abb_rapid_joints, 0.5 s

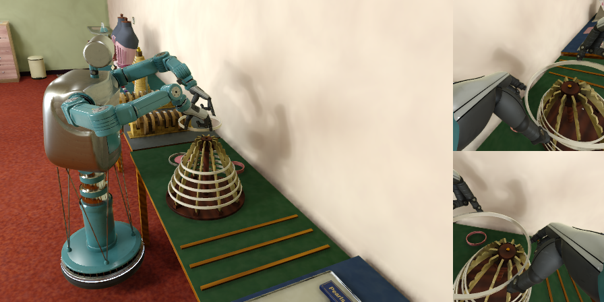R joints 114 54 -90 101 -97 63 -122, 578 -210 384, 1 34 -94, 100 -2 0, 66, tips 15 -10 123, 16 98 126, 6 43 74. L joints 119 17 -98 87 79 -61 82, 581 -31 383, -1 -33 -94, -100 2 1, 71, tips 14 12 122, 16 -106 124, 6 -43 75. Torso joints 277. Base. Camera 658 -1591 950, 3 90 -44, 100 -1 4
T_ROB_R: MoveAbsJ [113.7,54.3,-90.0,100.6,-96.6,62.8,-122.2], vmax, fine, tool0;
T_ROB_R: g_MoveTo 65.7;
T_ROB_R: Set_thumb [15.2,-10.1,122.8];
T_ROB_R: Set_index [15.5,97.9,125.6];
T_ROB_R: Set_middle [5.9,43.3,74.3];
T_ROB_L: MoveAbsJ [119.3,16.6,-98.1,86.9,79.0,-61.1,82.3], vmax, fine, tool0;
T_ROB_L: g_MoveTo 71.2;
T_ROB_L: Set_thumb [14.5,11.6,122.0];
T_ROB_L: Set_index [16.0,-105.9,123.7];
T_ROB_L: Set_middle [6.2,-43.4,74.6];
Set_torso [277.0];
Set_base [0.0,0.0,0.0];

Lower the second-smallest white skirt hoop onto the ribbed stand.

T_ROB_R: MoveAbsJ [103.4,56.1,-93.4,95.0,-100.4,50.7,-128.9], vmax, fine, tool0;
T_ROB_R: g_MoveTo 50.9;
T_ROB_R: Set_thumb [22.0,-8.1,122.6];
T_ROB_R: Set_index [17.7,89.9,127.2];
T_ROB_R: Set_middle [5.9,44.0,74.6];
T_ROB_L: MoveAbsJ [109.9,7.6,-103.3,76.8,70.5,-53.1,86.3], vmax, fine, tool0;
T_ROB_L: g_MoveTo 67.3;
T_ROB_L: Set_thumb [21.6,8.0,122.2];
T_ROB_L: Set_index [17.1,-105.6,124.0];
T_ROB_L: Set_middle [6.2,-43.4,74.5];
Set_base [0.1,-0.2,0.0];
